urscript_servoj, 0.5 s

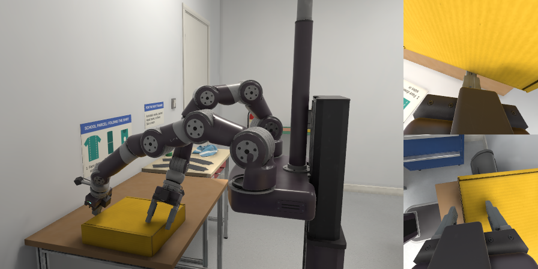R joints -25 29 55 82 -67 -24 4, 410 68 84, 18 50 -85, 98 -3 20, 68. L joints -8 71 27 28 -145 -30 -26, 690 40 78, 41 -35 -84, 18 94 -30, 0. Torso joints 763. Base. Camera -46 1014 580, 29 -94 -16, -96 -29 0
servoj([-0.4413, 0.5030, 0.9630, 1.4232, -1.1735, -0.4184, 0.0678]) # right
rq_move(71) # right
servoj([-0.1332, 1.2453, 0.4680, 0.4915, -2.5290, -0.5247, -0.4521]) # left
rq_move(255) # left
set_torso([0.763])
set_base([0.000, 0.000, 0.0000])

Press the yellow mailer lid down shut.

servoj([-0.4410, 0.4981, 0.9965, 1.4001, -1.1378, -0.4246, 0.0270]) # right
servoj([-0.1326, 1.2422, 0.4687, 0.4933, -2.5295, -0.5258, -0.4518]) # left
rq_move(242) # left
